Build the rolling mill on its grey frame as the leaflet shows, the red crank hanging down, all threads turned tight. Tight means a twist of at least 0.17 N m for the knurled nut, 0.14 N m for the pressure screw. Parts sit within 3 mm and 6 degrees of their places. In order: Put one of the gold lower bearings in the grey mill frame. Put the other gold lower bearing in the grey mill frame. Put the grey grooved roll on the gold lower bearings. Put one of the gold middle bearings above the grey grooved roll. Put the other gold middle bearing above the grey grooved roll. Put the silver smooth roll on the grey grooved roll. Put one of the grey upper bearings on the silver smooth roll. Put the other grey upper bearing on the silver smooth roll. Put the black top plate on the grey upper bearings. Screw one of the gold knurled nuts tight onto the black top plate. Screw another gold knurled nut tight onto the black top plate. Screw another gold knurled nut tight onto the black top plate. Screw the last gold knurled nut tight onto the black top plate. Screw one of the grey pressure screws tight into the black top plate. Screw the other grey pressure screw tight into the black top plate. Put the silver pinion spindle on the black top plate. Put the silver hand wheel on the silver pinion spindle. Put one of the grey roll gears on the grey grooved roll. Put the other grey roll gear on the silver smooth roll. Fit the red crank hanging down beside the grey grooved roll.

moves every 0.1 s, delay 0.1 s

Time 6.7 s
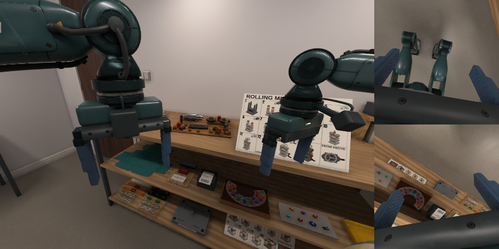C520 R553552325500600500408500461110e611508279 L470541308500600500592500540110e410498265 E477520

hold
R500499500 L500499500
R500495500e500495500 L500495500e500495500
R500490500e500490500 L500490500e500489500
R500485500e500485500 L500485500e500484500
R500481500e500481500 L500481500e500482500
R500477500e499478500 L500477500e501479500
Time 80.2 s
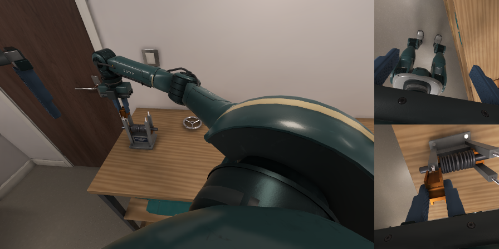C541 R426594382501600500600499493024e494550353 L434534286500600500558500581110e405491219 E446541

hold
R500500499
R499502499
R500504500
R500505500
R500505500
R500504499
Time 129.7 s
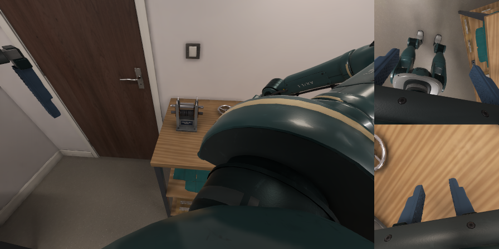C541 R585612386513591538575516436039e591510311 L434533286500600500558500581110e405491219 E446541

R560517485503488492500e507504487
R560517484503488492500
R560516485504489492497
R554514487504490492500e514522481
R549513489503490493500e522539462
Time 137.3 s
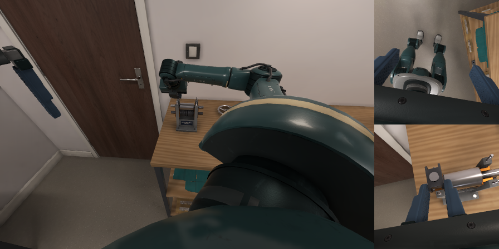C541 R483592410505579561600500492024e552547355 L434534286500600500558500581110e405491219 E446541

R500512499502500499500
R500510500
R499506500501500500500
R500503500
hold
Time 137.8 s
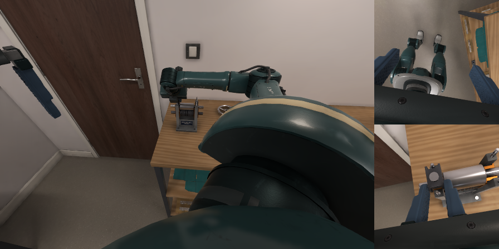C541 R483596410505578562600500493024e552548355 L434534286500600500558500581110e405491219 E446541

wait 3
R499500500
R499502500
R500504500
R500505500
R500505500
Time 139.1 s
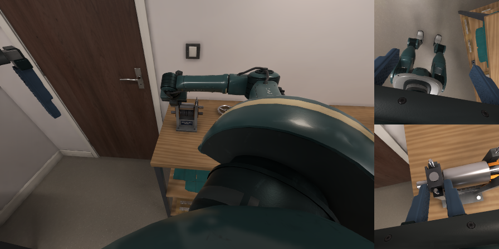C541 R483601410505578562600500492024e552549355 L434534286500600500558500581110e405491219 E446541

R500506500
R500505500
R500505500
R500505500
R500505500
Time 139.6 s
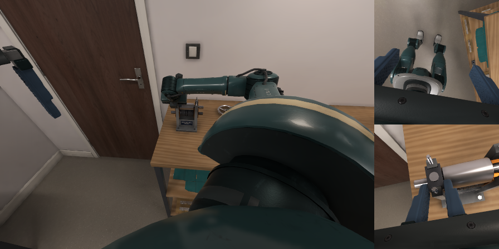C541 R483604410505578562600500492024e551550355 L434534286500600500558500581110e405491219 E446541

R500505500
R500508500499500500500
R500500501500500500500
R500500500499500500500
hold
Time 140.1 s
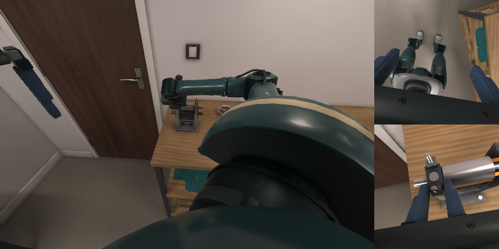C541 R483604410505577563600499492024e551550355 L434534286500600500558500581110e405491219 E446541

hold
hold
hold
R500501500500500500510
hold
R501501500499499500500
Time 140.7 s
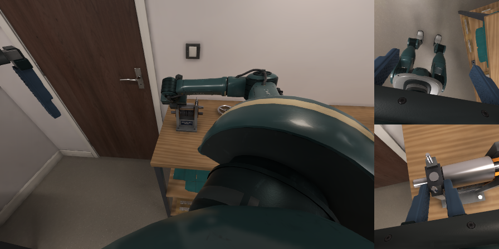C541 R482604410505578562600500492031e551550355 L434534286500600500558500581110e405491219 E446541

hold
R501500501500500500500
R501497501
R500492501
R500485500
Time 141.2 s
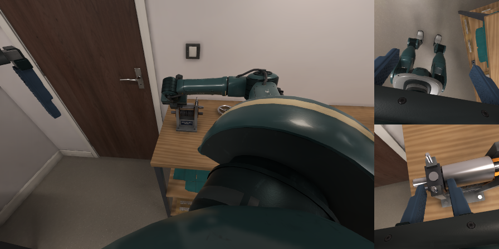C541 R483604410505578562600499493034e552550355 L434534286500600500558500581110e405491219 E446541

R500480499
R500478499
R499479500
R499484500
R500489500
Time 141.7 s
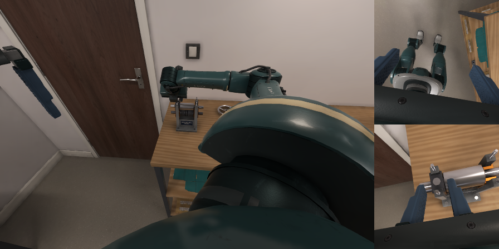C541 R483593410505578562600500493034e552548355 L434534286500600500558500581110e405491219 E446541

hold
R500498501
hold
hold
hold
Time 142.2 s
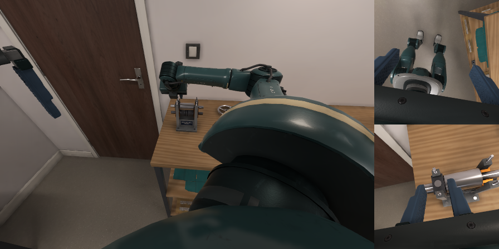C541 R483591410505578562600500493034e552547355 L434534286500600500558500581110e405491219 E446541

hold
R499500500
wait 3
B499499500
B497497500
B494493500
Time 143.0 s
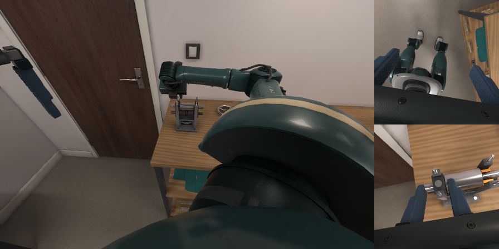C541 R483591410505578562600499493034e552548355 L434534286500600500558500581110e405491219 E446541

B491490500
B488486500
B485483500
B482480500
B479477499
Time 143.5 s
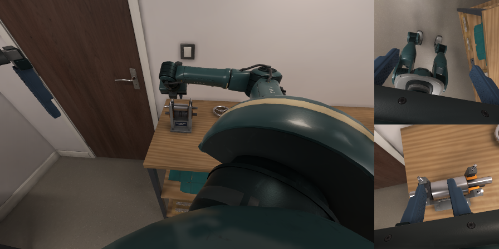C541 R483591410505578562600499493034e552548355 L434534286500600500558500581110e405491219 E446541

B477474499
B475471500
R500501500 B473469500
B471468500
B469466499
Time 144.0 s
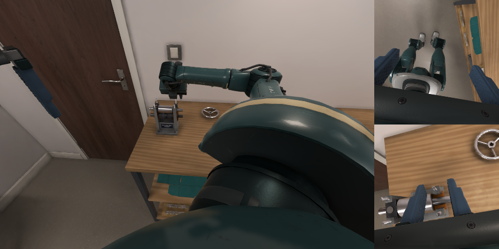C541 R483591410505578562600499493034e552548355 L434534286500600500558500581110e405491219 E446541

B468464499
B467462500
B466462500
B466462500
B466462499
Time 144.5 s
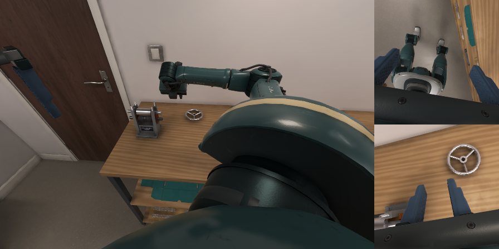C541 R482591410505578562600500493034e552548355 L434534286500600500558500581110e405491219 E446541

B466461499
B466462499
B467463500
B468464500
B469465500
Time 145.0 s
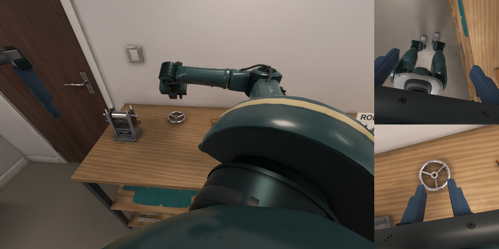C541 R482591410505578562600500493034e552548355 L434534286500600500558500581110e405491219 E446541

B470467500
B472469499
B475471499
B477473500
B479476500
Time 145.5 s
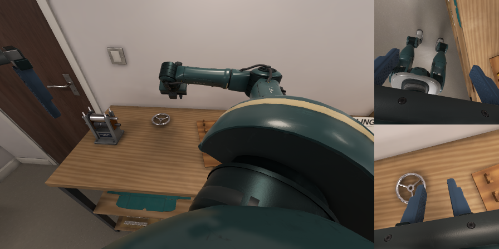C541 R482591410505578562600500493034e552548355 L434534286500600500558500581110e405491219 E446541

B482480500
B485483500
B487486500
B490489500
B493493500
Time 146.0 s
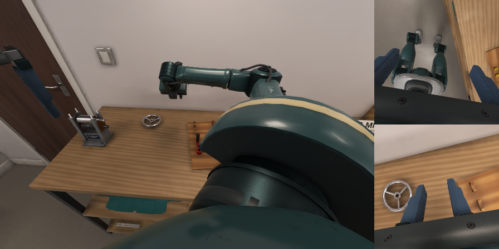C541 R482591410505578562600500493034e552548355 L434533286500600500558500581110e405491219 E446541

B497496500
hold
hold
hold
hold
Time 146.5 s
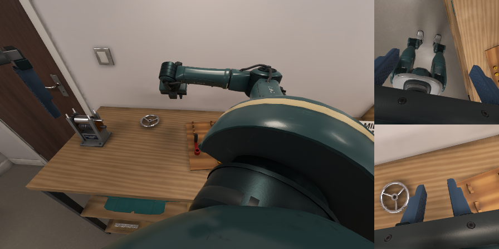C541 R483591410505578562600499493034e552548355 L434534286500600500558500581110e405491219 E446541

R508502500499498500500
R518506501498495499500
R532511501498492499500
R544514501497489499500
R555517501495486498500
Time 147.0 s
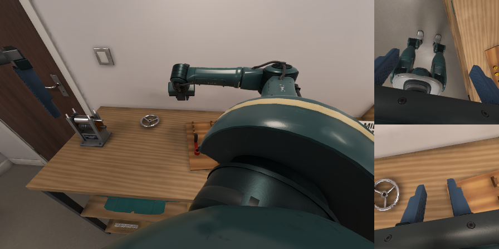C541 R495595410499580560600498504034e565541349 L434534286500600500558500581110e405491219 E446541

R560519501495485498500
R562520502495484498500
R561520502495483499500
R560519501496484499500e520479475
R559518501497484499500
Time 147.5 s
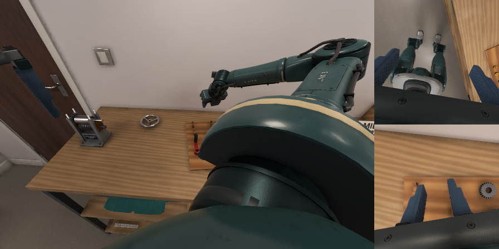C541 R529607411486586549594496534034e582525334 L434534286500600500558500581110e405491219 E446541

R554517502498485500500
R550515503499486500500e513506485
R549515502499487500500e515519486
R550516501499486500500e514525487
R551517500499485500500e511529490
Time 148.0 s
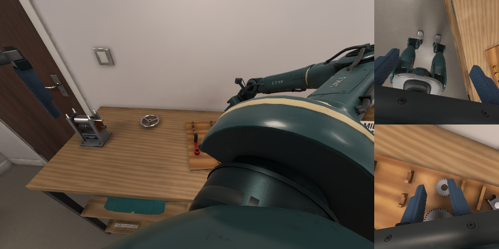C541 R558615412474587542582498557034e589530326 L434534286500600500558500581110e405491219 E446541

R554519500499484500500e507533494
R556520500499484501500e500535502 Le500500501
R549521500500485501500
R539519501501488500500
R526514501501493500500
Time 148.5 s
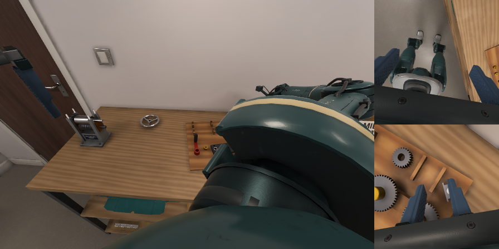C541 R584626412462587532564500576034e587548328 L434534286500600500558500581110e405491219 E446541

R513510501500497500500
R505506500500499499500
R502502500
hold
hold
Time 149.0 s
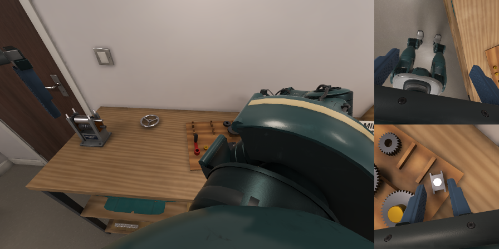C541 R588629412461587531562500578034e585551330 L434534286500600500558500581110e405491219 E446541

R501502500
R502505499e499506500
R502509499e498512499
R503513498e497515500
R503514499e495517501
